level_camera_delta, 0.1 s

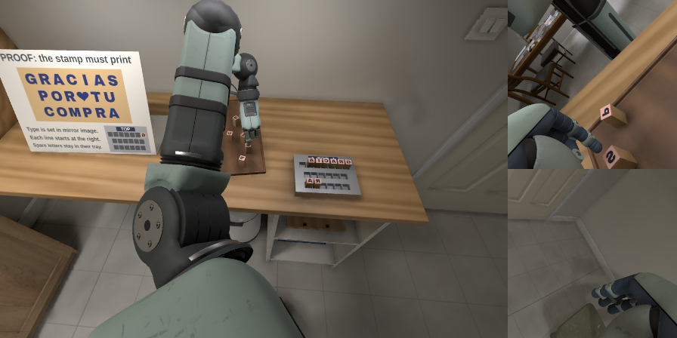R 472 378 -178, 0 100 0, 98 0 20, 81, tips 13 -10 103, 18 89 104, 3 90 105, -11 90 102. L -20 517 486, 0 100 0, -18 0 98, 12, tips 12 -22 104, 13 -57 105, 5 -36 62, -8 -34 55. Base. Head 58 54. Camera 581, 0 81 58, 100 0 0

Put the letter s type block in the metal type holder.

R500500500 L501502495500500500502t500502500i499499500m500500500r500501500 B500500500 E499500
